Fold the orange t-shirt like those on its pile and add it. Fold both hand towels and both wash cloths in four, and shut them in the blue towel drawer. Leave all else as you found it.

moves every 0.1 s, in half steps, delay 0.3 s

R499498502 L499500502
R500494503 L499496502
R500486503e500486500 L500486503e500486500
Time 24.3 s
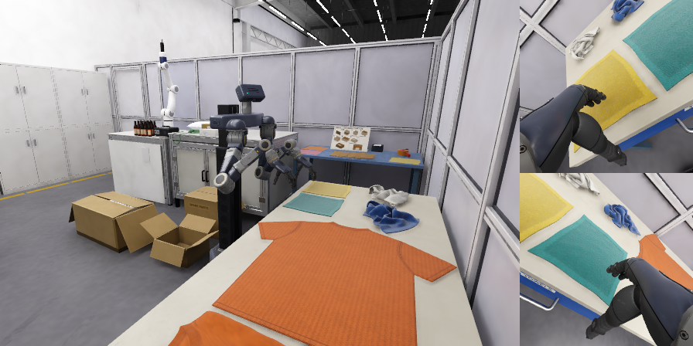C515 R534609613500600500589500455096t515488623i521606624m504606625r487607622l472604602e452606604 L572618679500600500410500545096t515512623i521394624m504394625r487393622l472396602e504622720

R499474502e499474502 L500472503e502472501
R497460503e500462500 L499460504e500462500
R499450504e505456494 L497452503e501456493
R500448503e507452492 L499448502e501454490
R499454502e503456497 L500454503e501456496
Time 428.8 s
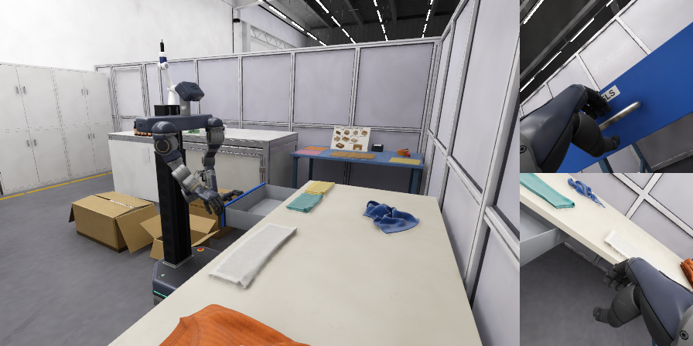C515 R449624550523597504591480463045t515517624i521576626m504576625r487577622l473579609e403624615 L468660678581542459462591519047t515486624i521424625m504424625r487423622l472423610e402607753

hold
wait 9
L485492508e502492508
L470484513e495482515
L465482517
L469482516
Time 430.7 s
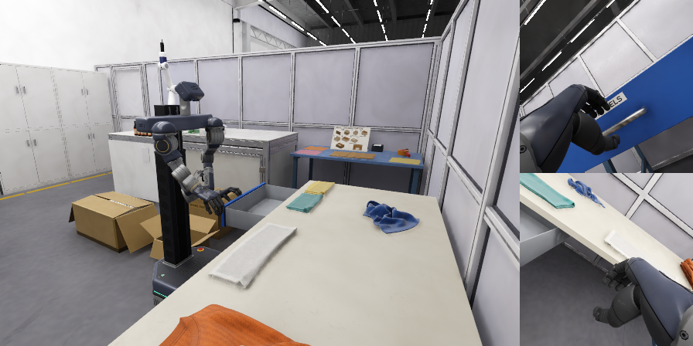C515 R449624550523597504591480463045t515517624i521576626m504576625r487577622l473579609e403624615 L461656681581542459462591519046t515484624i521423625m504423625r487422622l473420609e399601757

hold
L500502500
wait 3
R498496500 L498494499
R498486500e500486500 L498484500e502486500
R498470500e500470500 L500472500e504472499
R498458500e502460500 L500460500e502460500
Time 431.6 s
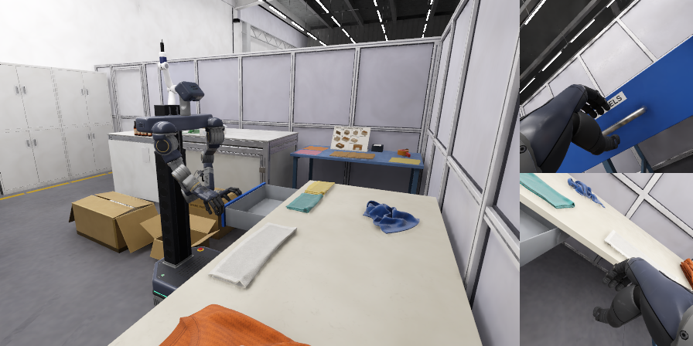C515 R449624550523597504591480463045t515517624i521576626m504576625r487577622l473579609e404624615 L461657681581542459462591519046t515484624i521423625m504423625r487422622l473420609e399602757

R498448500e509456496 L498450500e497454503
R498448500e509456496 L498448500e497452505
R498456499e504458499 L498456500e500458502
R498462500e498460500 L498462500e502460500
R498462500e496460501 L498462500e500462498
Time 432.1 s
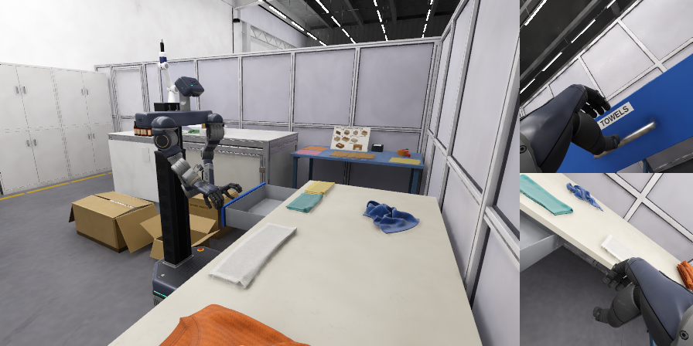C515 R449614550523597504591480463045t515517624i521576626m504576625r487577622l473579609e405614615 L461646681581542459462591519046t515484624i521423625m504423625r487422622l473420609e399591758

R498460500e498460500 L498458500e500460498
R498458500e500458500 L498458500e500460500
R498458500e500458500 L498458500e500460500
R498460500e500460500 L500460500e500460500
R498466500e494462501 L500464500e501464498
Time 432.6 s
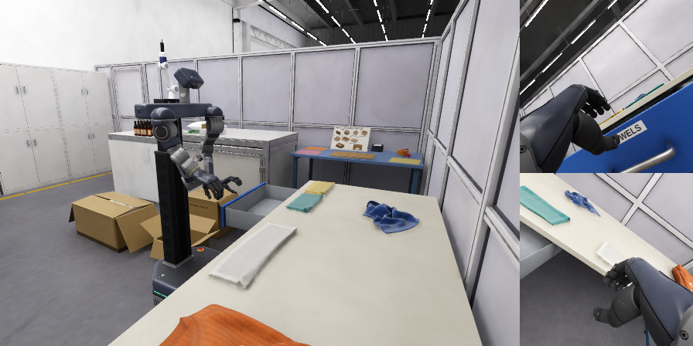C515 R449603550523597504591480463045t515517624i521576626m504576625r487577622l473579609e405603615 L461635681581542459462591519046t515484624i521423625m504423625r487422622l473420609e399580757

R500476500e489470505 L498476500e503472495
hold
R498498500
hold
hold
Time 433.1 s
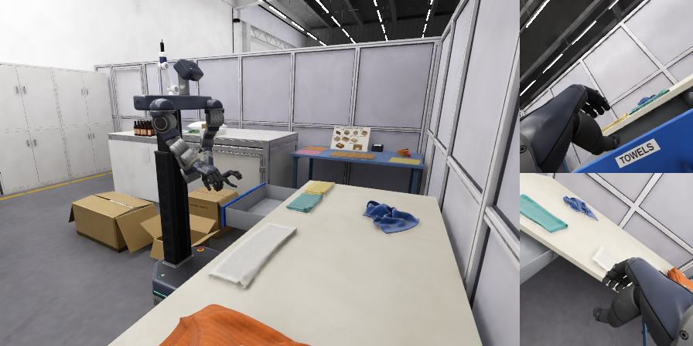C515 R449594550523597504591480463045t515517624i521576626m504576625r487577622l473579609e403594615 L461627681581542459462591519046t515484624i521423625m504422625r487422622l473420609e400572757

hold
hold
Le484498492
Le470496487
L500498500t500502500i500497500m500497500r500497500l500498500e468496485
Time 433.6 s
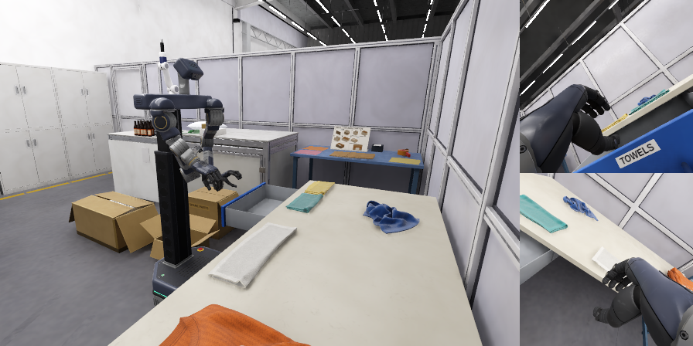C515 R449594550523597504591480463045t515517624i521576626m504576625r487577622l473579609e404594615 L461627681581542459462591519046t515484624i521423625m504422625r487422622l473420609e400572757

L513492493505500511500t500507500i500493500m500493500r500493500l500496500e473486498
L529482485511500522500
L540476480515500529500
L544476477516502531500l500498500
L546474477516502531500
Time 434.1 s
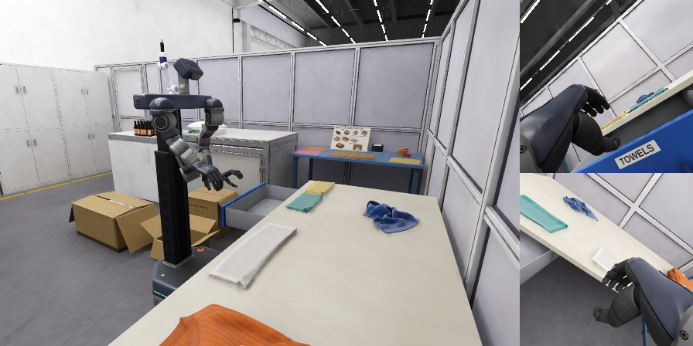C515 R449594550523597504591480463045t515517624i521576626m504576625r487577622l473579609e404594615 L465625679577550461455586523057t515489624i521417625m504417625r487416622l473416609e392569756

L547472474515502529500l500498500
L549472474515502527500
L549472474514506525500l500499500
L547472474513508521500
L545474475510510516500
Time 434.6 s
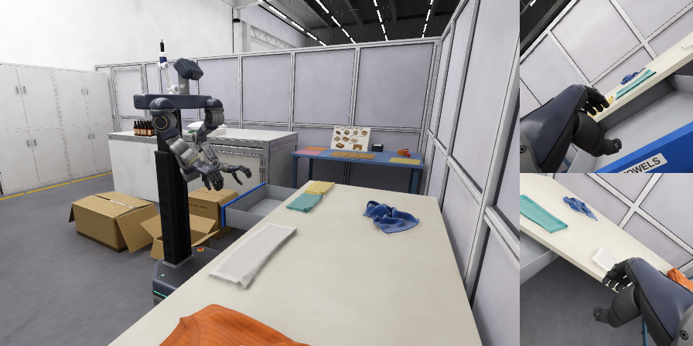C515 R449594550523597504591480463045t515517624i521576626m504576625r487577622l473579609e404594615 L477620673558575469433566535060t515491624i521416625m504416625r487415622l473414609e384566751

L544474477510510514500
L546476479510510516500
L558472476511512520500
L564470475514514523500
L559474480515516521500
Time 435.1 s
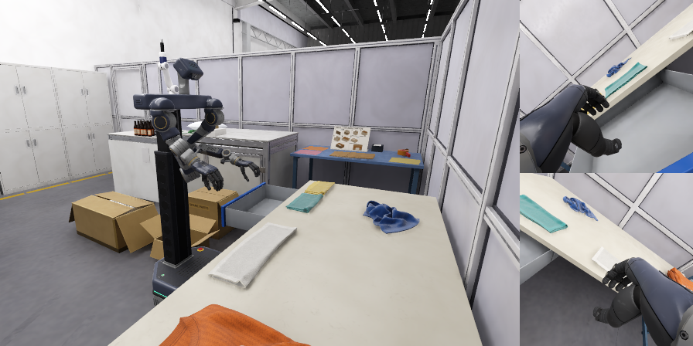C515 R448594549523597504591480463045t515517624i521576626m504576625r487577622l473579609e404594615 L489614666542587474427549547060t515491624i521416625m504416625r487415622l473413609e376581714

L548480485512520518500
L538482485509526510500
L534484486503532503500
L532484486500534502500
L532484488502534500500
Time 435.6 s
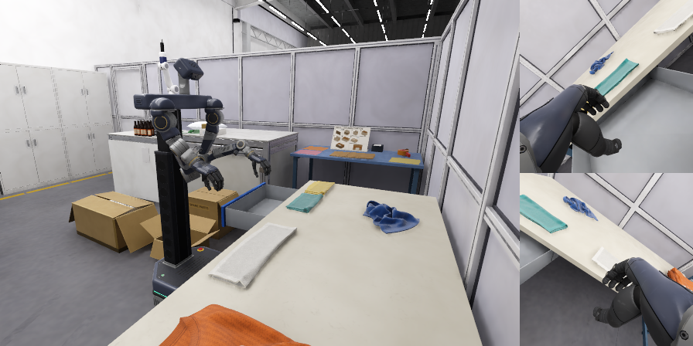C515 R449594550523597504591480463045t515517624i521576626m504576625r487577622l473579609e404594615 L504608661523595480430530565060t515491624i521416625m504416625r487415622l473413609e407598706

L531486491502534500500
L529488491500534502500
L527488492500534502500
L525488492502534500500
L523490492502534500500
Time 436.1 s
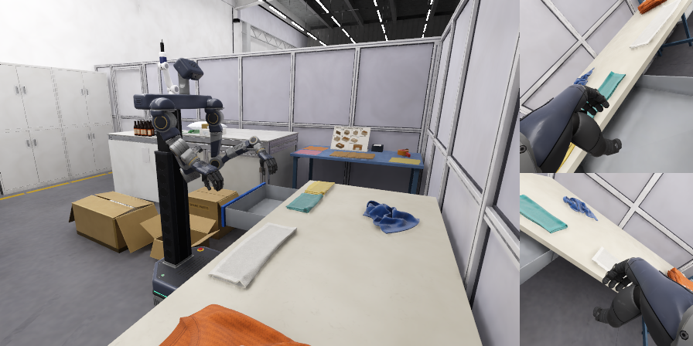C515 R449594550523597504591480463045t515517624i521576626m504576625r487577622l473579609e404594615 L512604657514596475455529584060t515491624i521416625m504416625r487415622l473413609e430600704

L519490493502534500500
L516492496502534501500
L514494497502534501500
L510494498500532500500
L506494501500530500500
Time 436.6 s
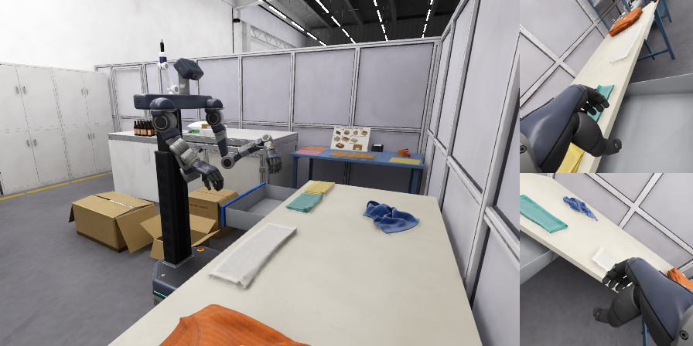C515 R449594550523597504591480463045t515517624i521576626m504576625r487577622l473579609e403594615 L518602655505596474484527595060t515491624i521416625m504416625r487415622l473413609e449596703

L500496502500520500500
L498498500
hold
hold
hold
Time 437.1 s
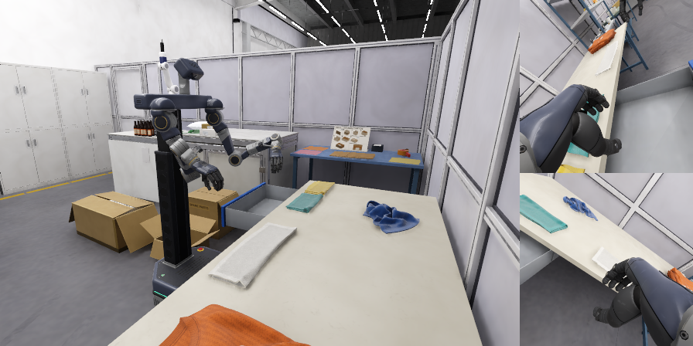C515 R449594550523597504591480463045t515517624i521576626m504576625r487577622l473579609e403594615 L520601655499596474505526596060t515491624i521416625m504416625r487415622l473413609e458592703

hold
R500498502
R507496503500496498500
R517494504497490497500e500498492
R526490506495486495500e497500488
R531488509495482495500e499500486
R538486514494478493500e502500481
R543484516492476492500e499502478
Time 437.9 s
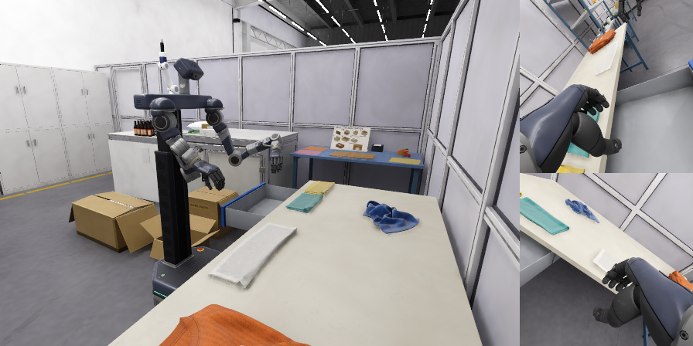C515 R452593550524597504592479468045t515517624i521576626m504576625r487577622l473579609e403594614 L520601655499596474505526596060t515491624i521416625m504416625r487415622l473413609e458592703

R548484519490472492500e498502476
R549484523490470492500e497500472
R548488528492468494500e495500470
R545494533493466496500e493500469
R541498535493466496500e490500467
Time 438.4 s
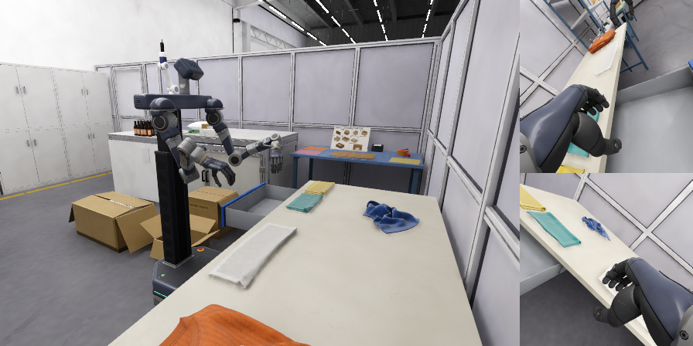C515 R464590555529596503595471491045t515517624i521576626m504576625r487577622l473579609e403594608 L520601655499596474505526596060t515491624i521416625m504416625r487415622l473413609e458592703

R535502537493466496500e488500468
R530508538493466497500e488500468
R525514537496468499500e486498468
R519520537498470500500e486498468
R512524534499472502500e485498471
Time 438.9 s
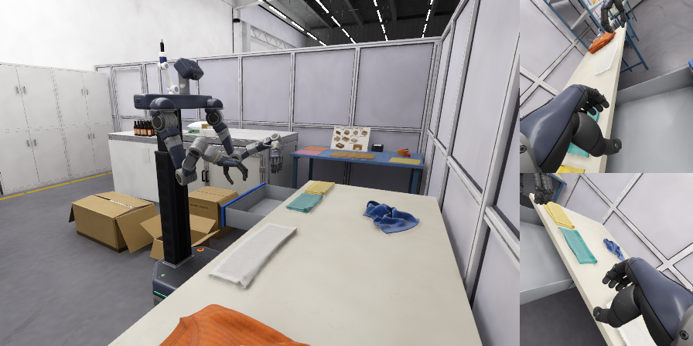C515 R476589564531595506592469524045t515517624i521576626m504576625r487577622l473579609e400594599 L520601655499596474505526596060t515491624i521416625m504416625r487415622l473413609e458592703

R505526532499474504500e485498473
R503526528501478504500e486498475
R500526525501482504500e487498479
R497522521501484504500e490498482
R495518515501488504500e490498486
